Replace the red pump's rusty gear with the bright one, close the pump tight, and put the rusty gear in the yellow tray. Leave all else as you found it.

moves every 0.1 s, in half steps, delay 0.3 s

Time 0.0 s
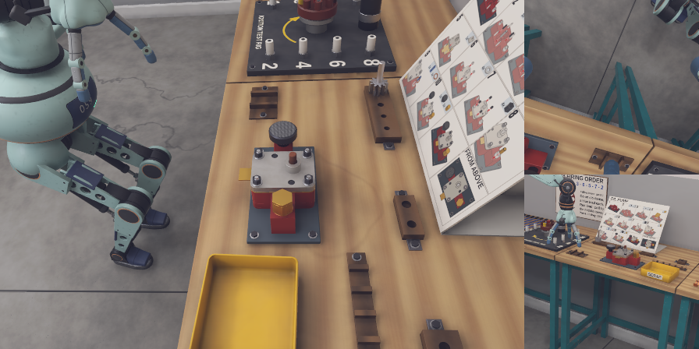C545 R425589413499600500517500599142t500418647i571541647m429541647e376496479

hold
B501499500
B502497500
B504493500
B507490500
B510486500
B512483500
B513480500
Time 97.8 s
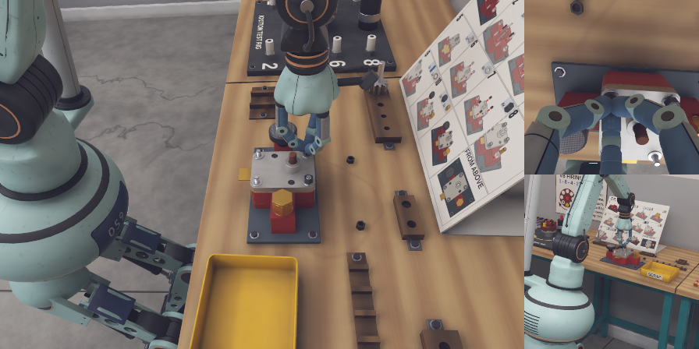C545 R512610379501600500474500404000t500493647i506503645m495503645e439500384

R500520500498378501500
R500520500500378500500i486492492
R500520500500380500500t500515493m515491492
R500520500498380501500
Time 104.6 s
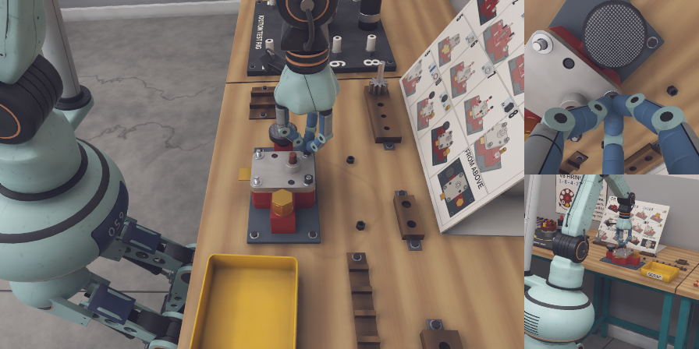C545 R512609379501600500588499548000t500495647i507505647m496505646e439500384

R501522502500378500500
R501522502498378501500
R501522502497376500500
R501522502499380498500
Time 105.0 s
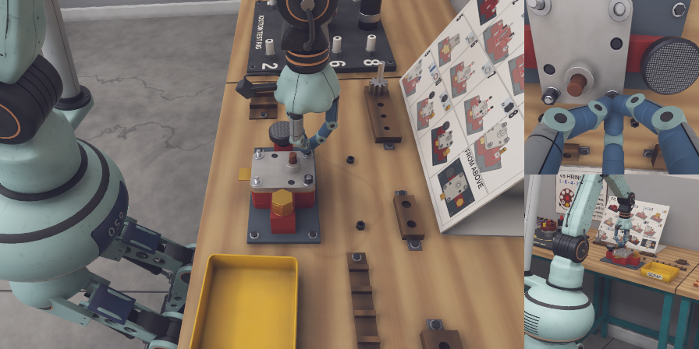C545 R512609379501600501527499596000t500495647i507505647m496505646e439500384

R500522500500382500500
R500522500498378501500
R498518501498388501500
R498502501500428500500
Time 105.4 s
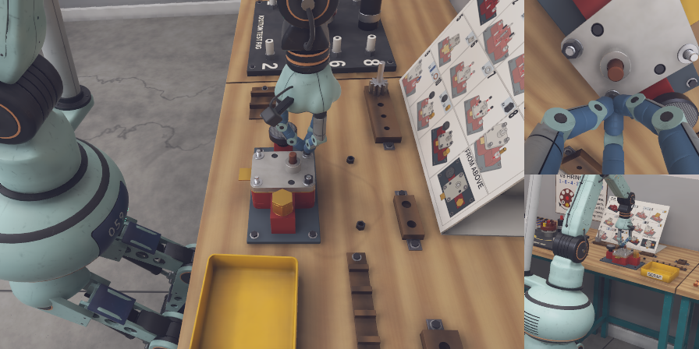C545 R513609379501600501432500573000t500495647i507505647m496505646e439500384

R498486501
R498484501
R498490501500498500500t500511494i487493492m512491492
Rt500511493i486492491m513490491
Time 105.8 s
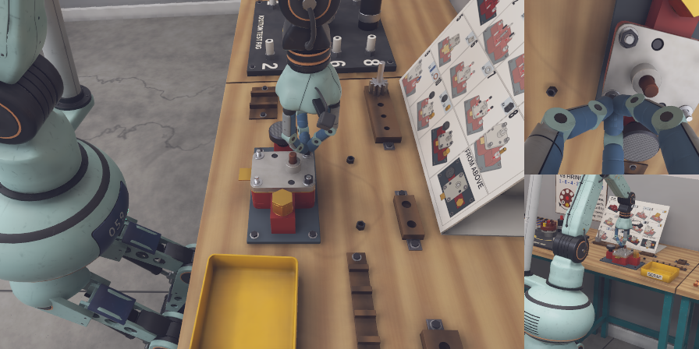C545 R513609379500600501404500529000t500495648i507504647m496505647e438500384

Rt500512493
R500500500500502500500i485491491m514490491
R500500500500536500500t500513493i485491490m515490490
R502500499500582500500
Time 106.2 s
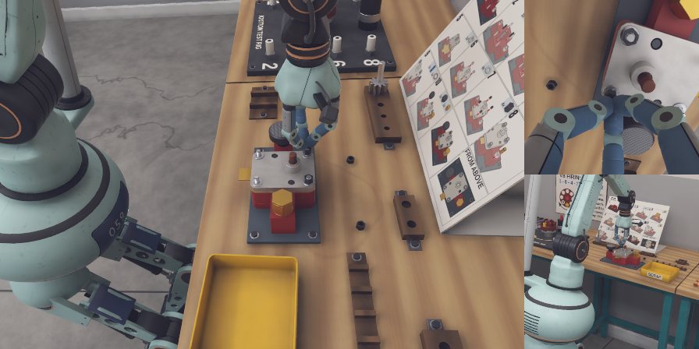C545 R512607379500600501404500528000t500494647i507504647m496504647e437499384

R500500500500610500500t500509495i489494494m510493494
R500500500501618502500t500505497i495497497m505496497
R500500500501618502500t500504497m504496497
R500500500501618502500
